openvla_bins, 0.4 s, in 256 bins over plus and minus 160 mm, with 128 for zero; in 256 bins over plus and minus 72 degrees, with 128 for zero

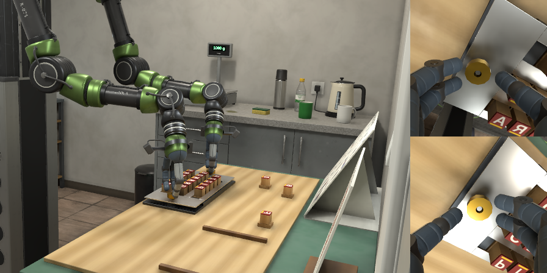R -87 143 1203, -8 97 24, -33 -25 91, 35, tips 0 -26 145, 12 25 146, -12 26 146. L 21 98 1457, -6 97 24, 0 24 -97, 35, tips 0 27 145, 12 -25 146, -12 -25 147. Base. Camera 442, 5 -98 -19

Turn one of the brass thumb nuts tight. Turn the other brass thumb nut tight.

127 133 130 130 70 117 71 128 128 128 128 128 128 128 128 128 127 133 131 131 70 116 71 128 128 128 128 128 128 128 128 128 128 128 128
